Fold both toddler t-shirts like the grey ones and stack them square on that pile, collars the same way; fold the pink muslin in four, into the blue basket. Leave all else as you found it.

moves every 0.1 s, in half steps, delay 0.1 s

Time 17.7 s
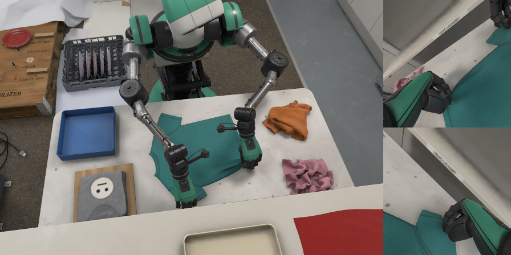C558 R505772334500600499531499405000t516544621i521558624m504558623r488557622l472559609e449729428 L560770373500600499469501595000t515456621i520442624m504442624r488443622l473441609e597731471

Rt501508497r500499500l501499500 Lt501492497i500506498m500502500l500501500
R498508501t502516493i499489496m500497499 Lt502486494i500510497m500504499r500501500
Ri500488496m500497499 L501508502t502485494l500501500
Rt503520490i500486495m500496498r500499500l500499500 Lt503479490i499513495m500506498
R498508501t503521489m500496498 Lt503478489i499515495r500501500l500501500
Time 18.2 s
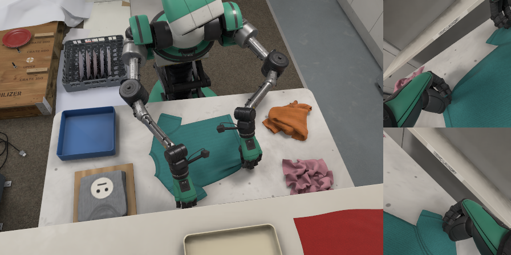C558 R505772334501600499531499405000t516545621i521558624m504556623r488556622l473558609e449729428 L560770374500600499469501595000t515456622i521442624m504442624r488444622l472442609e597731471

R499510503t503521489i499485494m500495498r500499500 Lt503478488i499516494m501507497l500501500
Rl500499500 Lt504477488r500502500l500501500
Ri498484494r500499500 L501508502l500501500
R500508500t503521489 Ll500501500
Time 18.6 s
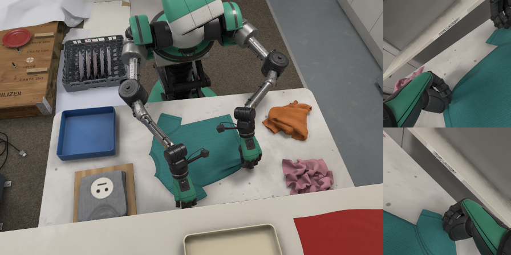C558 R504772335501600499531499405000t516546621i522558624m504555623r488555622l473557609e449729428 L560770374500600499469501595000t515455622i520442625m505443624r488446622l472444609e597731471

Lm500507497
Rr500499500l500499500
hold
Ri498483494 L502508499
Li500517493
Rm501495499
R497506499t503522489 L502506499
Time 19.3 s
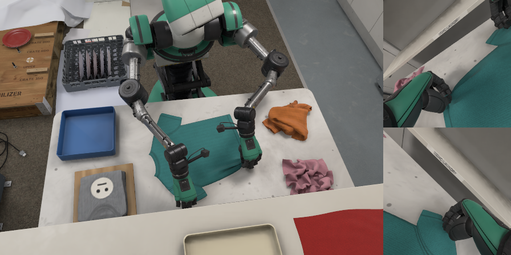C558 R505772335501600499531499405000t516546621i520558625m503555623r488553622l472555609e449729428 L560770374500600499469501595000t516455622i521442625m504443624r488447622l472444609e597731471

R497502499 L500504500
R498492501i500483493m501495498r500499500l500499500 L500500500
R497478504t503523488m501494497 L501494502t503476488
R497466508498500501500i499482492 L499486503497500499500
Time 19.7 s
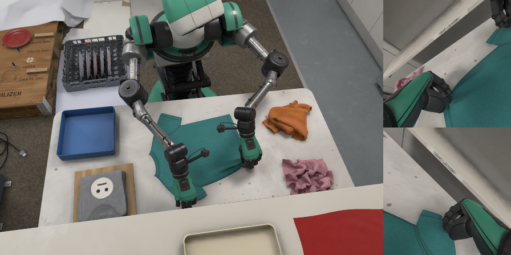C558 R504771335500600500531500405000t516546621i522558625m504555624r488553622l472555609e449729428 L560770374500600500469500595000t516455622i521442625m504444624r488447622l472444609e597731471

R494458516497500499500i497482493r500499500l500499500 L498480505495500498500l500501500
R493458523496500497500m500493497 L498480505495500498500m500507497r500501500
R492462526495500498500 L497482508495502498500
R492466530493500499500i500481492 L495482509492502497500
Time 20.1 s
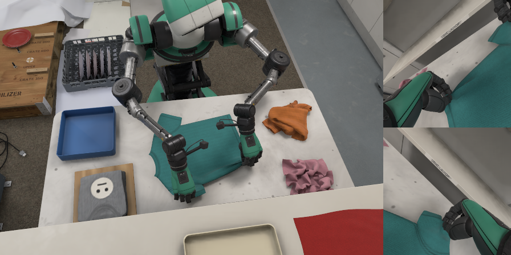C558 R503762338501600497531497405000t515546621i520558626m504555624r488552622l472554609e443727428 L560766374501600496469504595000t516455622i521441625m504444624r488447622l472445609e598730471

R490466536495500498500 L498484510489500496500i499518493
R488468541495500498500t503523488 L499486512488500497500
R487472544492500497500t503523488 L497488512488500497500
R487478546492500497500e445498515 L497488512488500497500t502476488l500501500
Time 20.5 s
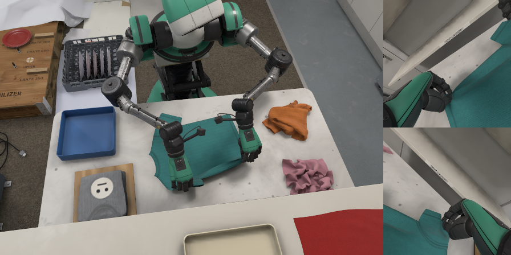C558 R501755346503600491530491405000t516547621i522558626m504555624r488552622l472554609e432727429 L559763376504599488470513595000t517454622i522441625m504445624r488448622l472445609e601730474

R486482549492502497500r500499500 L495490513487500495500m501506498r500501500
R485484552490502498500l500499500 L495492513487502495500
R485490553490500498500 L495494513487502495500t502476487
R486494549492500497500 L495496513488500497500i497519492
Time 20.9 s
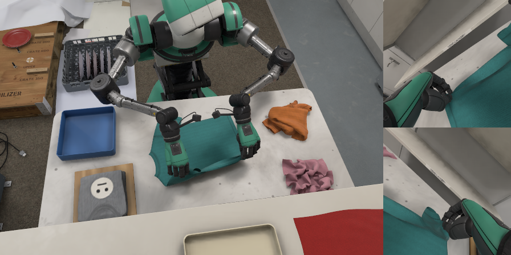C558 R498751356505598483529482406000t517547621i523558626m504556624r488551622l472553609e420728433 L559760379507597478471523593000t517454622i523441626m504445624r488448622l472446609e604731477

R487500544492500497500 L495500513488500497500
R490502536495500498500 L496502511489500496500
R494502525497500499500 L499500507
R495502513497500499500 L500500504497500499500i500520492
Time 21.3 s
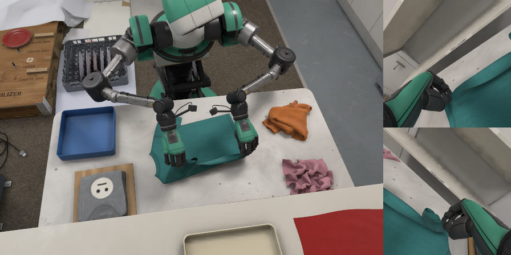C558 R495750365507597478529477407000t517547621i523558626m504556624r488551622l472553609e412729437 L558760381510595470472532591000t516454622i520441626m504445624r488448622l472446609e606732479

hold
hold
L500498500
hold
hold
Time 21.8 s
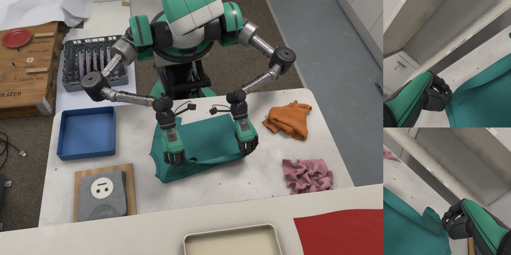C558 R495751366507597477529476407000t517547621i523558626m504556624r488551622l472553609e410730437 L558760381510595469472533590000t516454622i521441626m504445624r488448622l472446609e607732480

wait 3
R501500502
R498500505 L499500503497500499500
R496502511 L500500504
R493504519497500499500 L501500506496500500500e507494506
R493506523495500498500e477498513 L501498506495502498500e508496507
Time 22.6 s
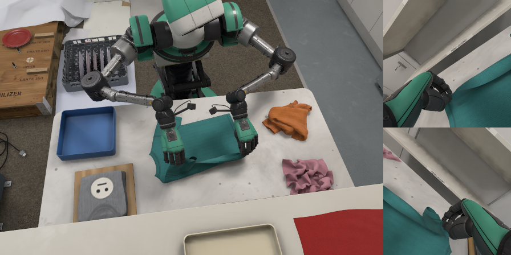C558 R495751367507597477529476407000t517547621i523558626m504556624r488551622l472553609e409730438 L558760381510594468472534590000t516454622i521441626m504445624r488448622l472446609e607733480

R490508527495500498500 L500498509493502499500e509502509
R490508529495500498500 L501498511493500499500
R490512529495500498500 L501500511493500499500m500507497
R490514527 L500500509492500497500
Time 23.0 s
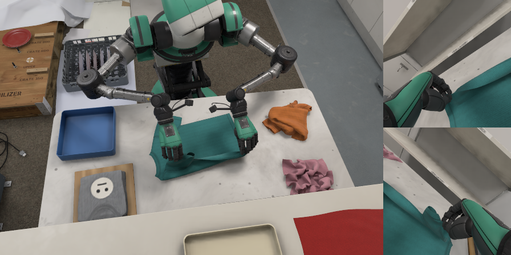C558 R493753372508596473528471408000t517547621i523558626m504556624r488551622l472553609e404730441 L558760383511592463473538588000t516454622i521441626m504445624r488448622l472446609e609732482

R491514524496500500500 L500500509492500497500
R492514521495502498500 L500500509493500499500
R492516521495500498500 L499504512495500498500l500501500
R492518521 L498506510495500498500
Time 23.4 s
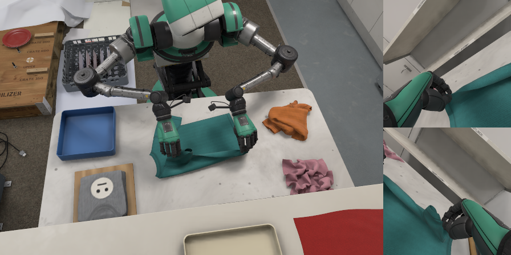C558 R491756377509595469527468409000t517547621i523558626m504556624r488551622l472553609e400732445 L558760384512590458474544586000t516454622i521441626m504446625r488448622l472446609e610733484

R494520520497500499500 L500508509495500498500
R495520518497500499500 L500510509495500498500
R496522515497500499500 L499512507495500498500
R495518513496500500500 L498510505496500500500
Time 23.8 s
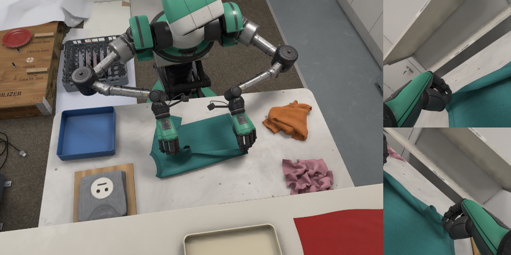C558 R489760381510594467527465410000t517547621i523558626m504556624r488551622l472553609e397733448 L558762386514588454475548584000t516454622i521441626m504446625r488448622l472447609e611735485

R498514510497500499500 L500508504497500499500
R498508505 L500506504497500499500
R498504501
hold
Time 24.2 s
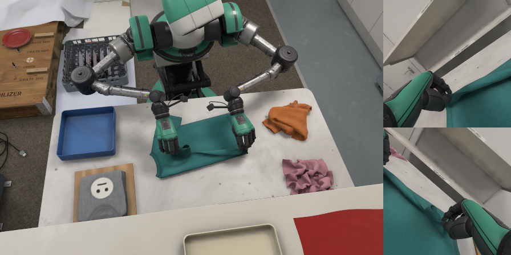C558 R489763383511593465527463411000t517547621i523558626m504556624r488551622l472553609e395734449 L558764387514586452475550583000t516454622i521441626m504446625r488448622l472447609e611736486

hold
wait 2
R499496503 L500496500
R500494504 L500494500
R498490505 L499490503
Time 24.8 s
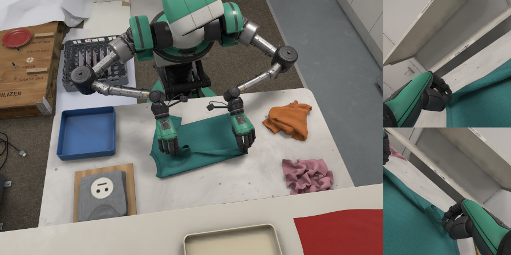C558 R489763383511593465527463411000t517547621i523558626m504556624r488551622l472553609e395734449 L558763387514586452475550583000t516454622i521441626m504446625r488448622l472447609e611737486

R497488508498500501500 L500488504
R498486510 L500486504
R499486512 L498488505
R498488510 L498490505
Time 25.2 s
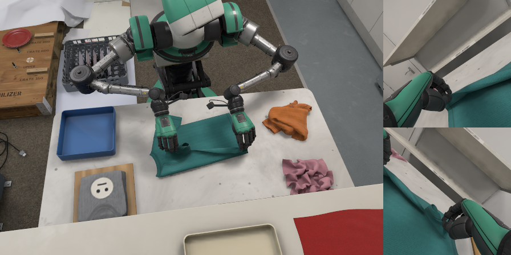C558 R488761385511593464527463411000t517547621i523558626m504556624r488551622l472553609e394733450 L557761388514586452475550583000t516454622i521441626m504446625r488448622l472447609e611736486

R498492510 L498492505
R498494510499502498500 L498492505
R496496511 L498496505
R496498511500500500500 L499498507502500499500
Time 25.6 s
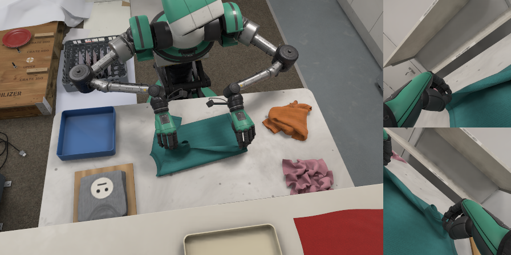C558 R488759387511593464526462411000t517547621i523558626m504556624r488551622l472553609e394733450 L557760389514586452475550583000t516454622i521441626m504446625r488448622l472447609e612735486

R499502512 L499502507
R499504512 L497502508
R496508511 L497506508
R496510511 L497508508
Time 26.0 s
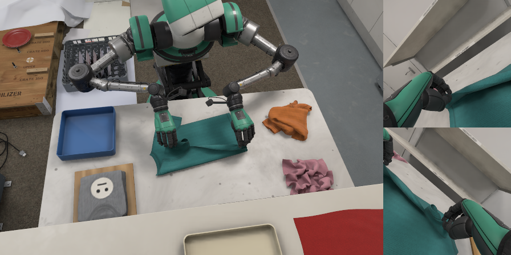C558 R487760389511593464527462411000t517547621i523558626m504556624r488551622l472553609e393733452 L556760391515587452475550583000t516454622i521441626m504446625r488448622l472447609e612735487

R499512512 L498510510e504498505
R499516512 L498512510
R496518511 L496512511
R496518511 L496514511
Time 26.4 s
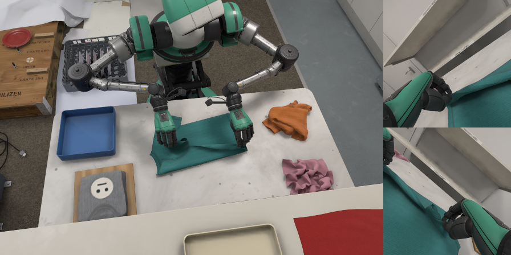C558 R487763392511593464527462411000t517547621i523558626m504556624r488551622l472553609e392733453 L556763392515587452475550583000t516454622i521441626m504446625r488448622l472447609e612736487

R498518510 L497512508
R499514507 L499510507
R499510503 L500508504
hold
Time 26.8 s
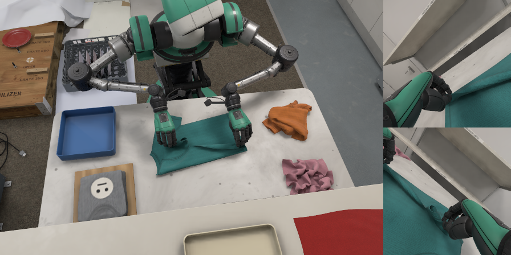C558 R486766394511593464527462411000t517547621i523558626m504556624r488551622l472553609e391734454 L555765394515587452475550583000t516454622i521441626m504446625r488448622l472447609e612737488

hold
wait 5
R500494500e499492498 L500496500
R501490497e501490497 L499492498
R503484492 L501488497
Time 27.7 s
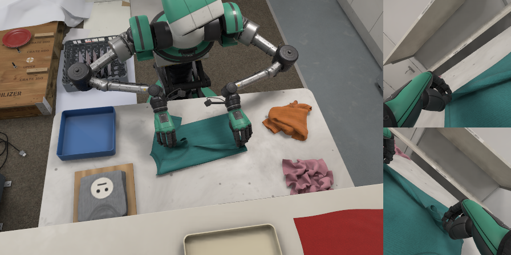C558 R486766393511593464527462411000t517547621i523558626m504556624r488551622l472553609e391734454 L555765394515587452475550583000t516454622i521441626m504446625r488448622l472447609e612737488

R504476489 L502484495
R505474487 L503484492
R504472485 L502482490
R505472482 L502482490
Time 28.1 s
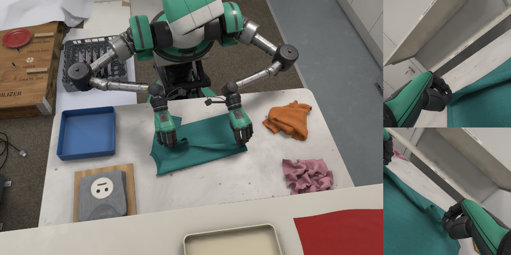C558 R487762391511593464527462411000t517547621i523558626m504556624r488551622l472553609e392733452 L556762393515587452475550583000t516454622i521441626m504446625r488448622l472447609e612736487

R505472482 L502482490498500501500
R505474482 L501484488
R505478482 L503488488
R506482480 L503492488
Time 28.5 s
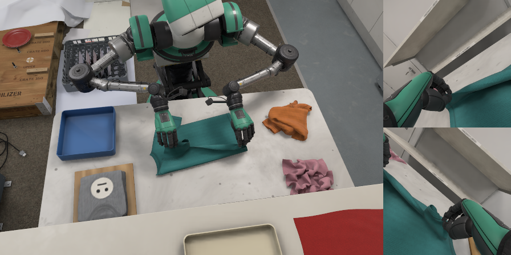C558 R488756387511593464527462411000t517547621i523558626m504556624r488551622l472553609e394732450 L556759390514587452475550583000t516454622i521441626m504446625r488448622l472447609e612735486

R506484480 L503494488
R507486477 L503494488
R509488476 L504496485
R510490473 L504498480e497492493
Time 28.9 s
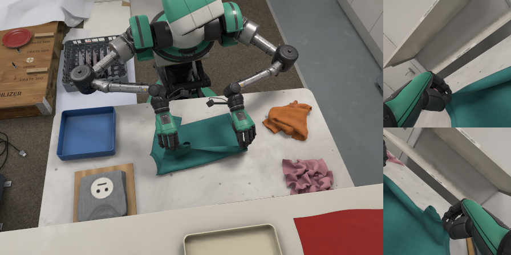C558 R489753382511593464527462411000t517547621i523558626m504556624r488551622l472553609e397731447 L557758387514587452475550583000t516454622i521441626m504446625r488448622l472447609e611734485

R508490470 L505498478
R509490467e516494486 L506498480
R510490469 L506498480
R510492471 L504498480
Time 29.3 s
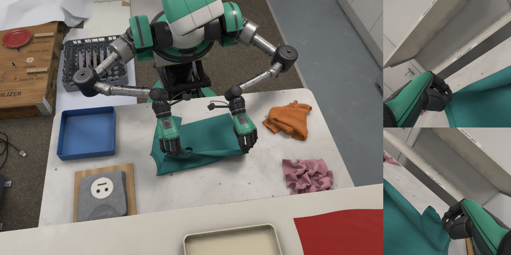C558 R491751376511593464527462411000t517547621i523558626m504556624r488551622l472553609e400731444 L558757383514587452475550583000t516454622i521441626m504446625r488448622l472447609e610733484

R509494472 L504498480
R507494477 L503498483
R506494484 L503498488
R502496490
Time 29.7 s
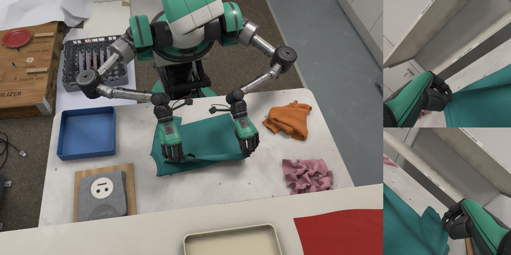C558 R494750370511593464527463411000t517547621i523558626m504556624r488551622l472553609e404731442 L559757379514587452475550583000t516454622i521441626m504446625r488448622l472447609e608733482

R500500496497500499500 L501500497497500499500
R500504500 L500502500496500500500
R500506504496500500500 L498504501496500500500
R499508507495500498500 L499504503495500498500
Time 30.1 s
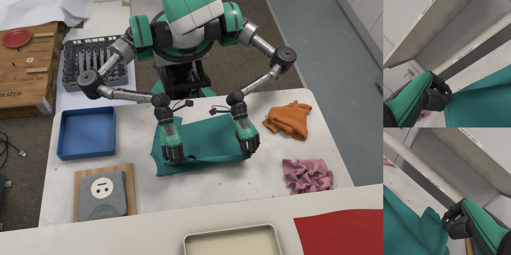C558 R494750368511592463527461412000t517547621i523558626m504556624r488551622l472553609e404731441 L559757378514586451475551582000t516453622i521441626m504446625r488448622l472447609e608734482

R498512510495500498500 L499504503
R496516511 L499506503497500499500
R495520513497500499500 L499510503496500500500
R494520516495500498500 L500512504495500498500
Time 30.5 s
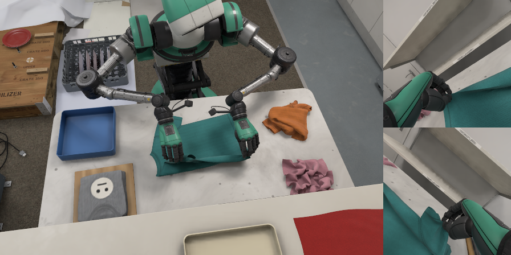C558 R494753370512591460526458413000t517547621i523558626m504556624r488551622l472553609e403733443 L559758378515584449475554581000t516453622i521441626m504446625r488448622l472447609e608735482

R493524519 L499510507
R495526522497500499500 L497510508496500500500
R494528525497500499500 L497514508496500500500
R492528526496500500500 L498514510496500497500
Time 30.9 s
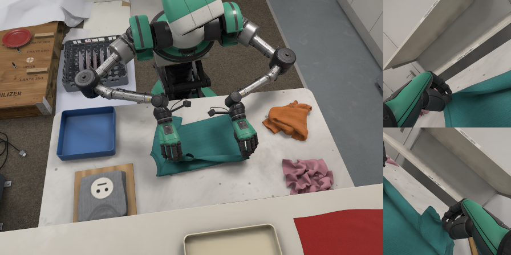C558 R492758374513590457526456414000t517547621i523558626m504556624r488551622l472553609e400735446 L559761379516582446476557579000t516453622i521441626m504446625r488448622l472447609e609737483

R492526526497500499500 L498510510497500499500
R494518520497500499500 L499508507497500499500
R496512515m500492497e490496507 L500506504
hold
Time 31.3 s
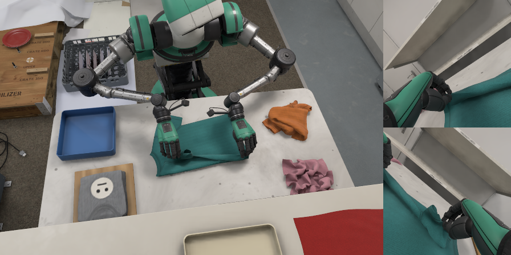C558 R491763379513588455526453415000t516547621i523558626m504556624r488551622l472553609e396737449 L559764380517581444476559577000t516453622i521441626m504446625r488448622l472447609e609739484

L498500501
Rt502523488i497481492
hold
R501500502
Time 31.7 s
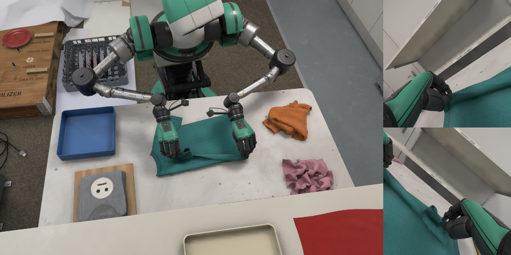C558 R490764379513588455526453416000t516547621i522558626m504555625r488551622l472553609e396736449 L558764381517581444477559577000t516453622i521441626m504446625r488448622l472447609e609739484

hold
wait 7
R499494498 L500498500
R501488497 L500496500e502492499
R502478495502500499500 L502494499
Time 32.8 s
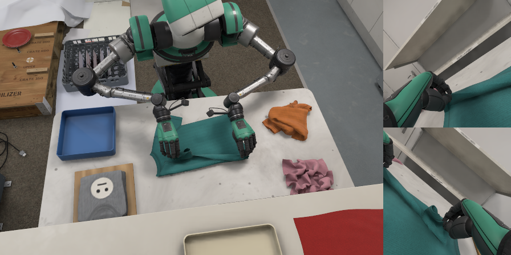C558 R491764379513588455526453415000t515547622i520558626m503555625r488551622l472553609e396736449 L558764381517581444477559577000t516453622i521441626m504446625r488448622l472447609e609739484

R503472492 L502492499501500502500
R504466489503500501500 L502492499
R505464487 L501490497
R506464484503500501500 L501490497502500499500
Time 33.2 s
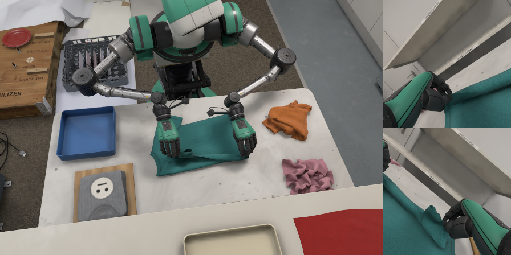C558 R491758378513589456526454415000t515547622i520558626m503555625r488551622l472553609e397734447 L559763380516581444476558578000t516453622i521441626m504446625r488448622l472447609e609738484

R508468483504500500500 L501490497
R507470481503500501500 L501492497503500501500
R507472481503500501500 L501492497
R506476480503500501500 L501494497
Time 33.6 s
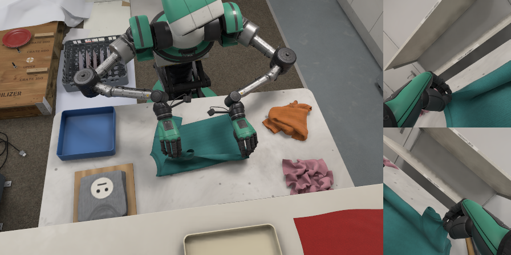C558 R493751374513590459526457414000t515547622i520558626m503555625r488551622l472553609e400733444 L559761380516582445476557579000t516453622i521441626m504446625r488448622l472447609e609737484

R506482480503500501500 L503494496
R508488479503500501500 L502494495503500501500
R509490476503500501500 L500494496
R510492471504500500500e519490484 L500494496
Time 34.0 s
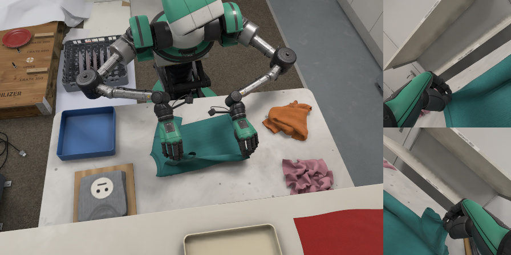C558 R494748369512591461526459413000t515547622i520558626m503555625r488551622l472553609e404731441 L559760379516583446476556579000t516453622i521441626m504446625r488448622l472447609e609736483

R511494466505500502500 L502494495503500501500
R512496461505500502500 L502496495
R515496457505500502500 L501496493503500501500
R514494456505500502500 L501496493503500501500
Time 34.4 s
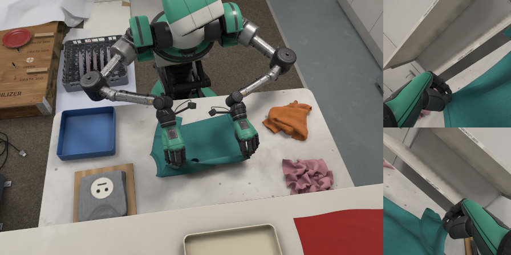C558 R497747362511593465527463411000t515547622i520558626m503555625r488551622l472553609e409730438 L559759378515584448476555580000t516453622i521441626m504446625r488448622l472447609e609736482

R513494454505500502500 L501496493503500501500
R514496456505500502500 L499496494
R513496458504500500500 L499496494503500501500
R511496464504500500500 L502496495
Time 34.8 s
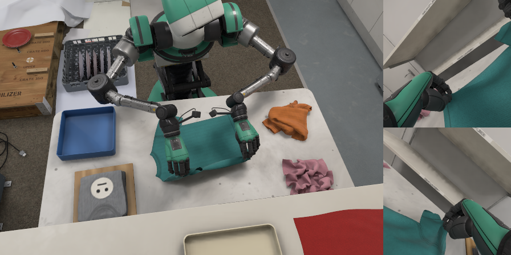C558 R500746352509595469528468409000t515547622i520558626m503555625r488551622l472553609e418729433 L560759376515585449475553581000t516453622i521441626m504446625r488448622l472447609e608735481

R510498469505500502500e532486487 L503498496503500501500
R507498477505500502500 L501498497504500500500
R505496487504500500500
R500498500500500500500
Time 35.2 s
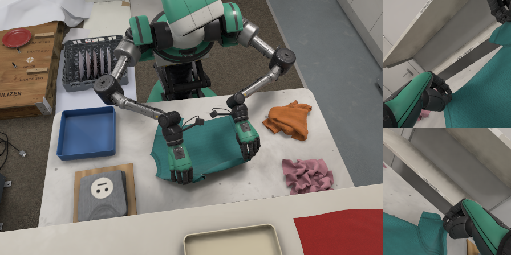C558 R502746345508596474528472408000t515547622i520558626m503555625r488551622l472553609e425727431 L560758375514586452475550583000t516453622i521441626m504446625r488448622l472447609e607735480

R495500509496500500500 L499500503497500499500
R493502519495500498500 L500500504
R490504527495500498500 L499500507497500499500
R489506534493500499500 L500500509497500499500
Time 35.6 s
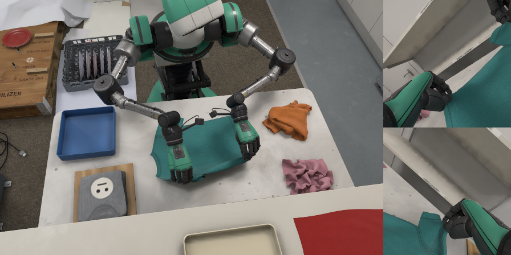C558 R502746347509596472528471408000t515547622i520558626m503555625r488551622l472553609e423727431 L560758375515586451475551582000t516453622i521441626m504446625r488448622l472447609e607735481

R488506539493500499500 L498502510497500499500e505496506
R487506542495500498500 L498502510497500499500
R486508544495500498500 L498500510496500500500
R486510544495500498500 L498502510
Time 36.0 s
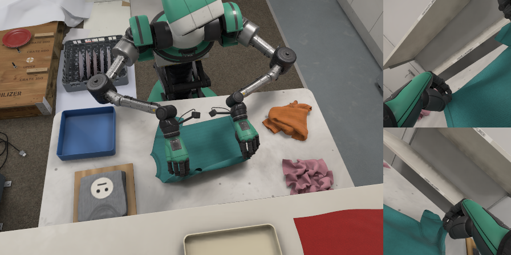C558 R499747354510594467527466410000t515547622i520558626m503555625r488551622l472553609e415729435 L560759377515585449476553581000t516453622i521441626m504446625r488448622l472447609e608734482

R485510543495500498500 L498502510497500499500
R486510540495500498500 L498502510
R487512537495500498500 L498504510497500499500
R489512534495500498500 L498504510
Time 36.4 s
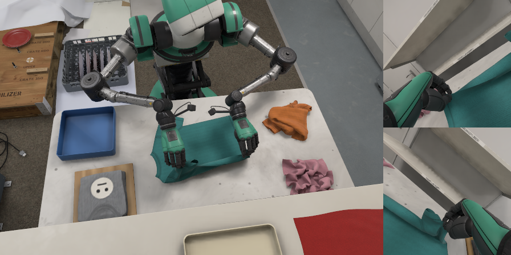C558 R496750364512592463527461412000t515547622i520558626m503555625r488551622l472553609e407732439 L559759379516584447476555580000t516453622i521441626m504446625r488448622l472447609e609735483

R491514528495500498500e476500516 L500504509497500499500
R492516526495500498500 L499504507497500499500
R492516526495500498500 L497506508497500499500
R492518526495500498500 L497504508496500500500
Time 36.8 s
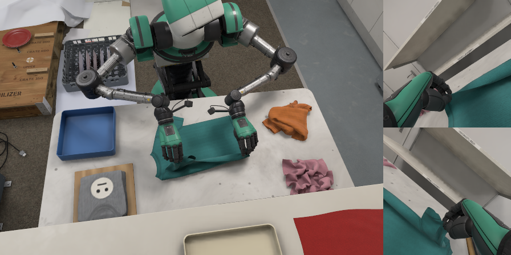C558 R494753370513590459526457414000t515547622i520558626m503555625r488551622l472553609e402733443 L559761381516582446476557579000t516453622i521441626m504446625r488448622l472447609e610737484

R491520524495500498500 L498506510496500500500
R491524524496500500500 L498508510497500499500
R493526523496500500500 L497508508497500499500
R492526521493500499500 L499508507497500499500
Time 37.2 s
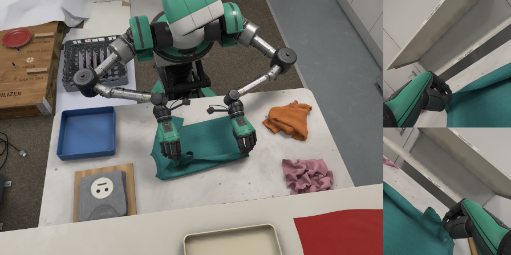C558 R492757375514588455525453416000t515547622i520558626m503555625r488551622l472553609e398735446 L558762382517581444476559577000t516453622i521441626m504446625r488448622l472447609e610738485

R492526520493500499500 L499508507497500499500
R493526519495500498500 L499508507497500499500
R496524515496500497500 L499508507497500499500
R496518511497500499500 L498506505
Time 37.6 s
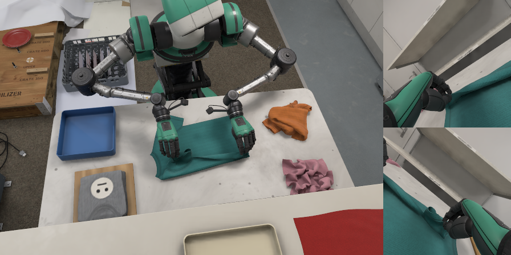C558 R490763379515586451525449418000t515547622i520558626m503555625r488551622l472553609e395737450 L558764384517580442477561576000t516453622i521441626m504446625r488448622l472447609e611739486

R499512507 L497502504
L499500503e501494502
Le501494502
hold
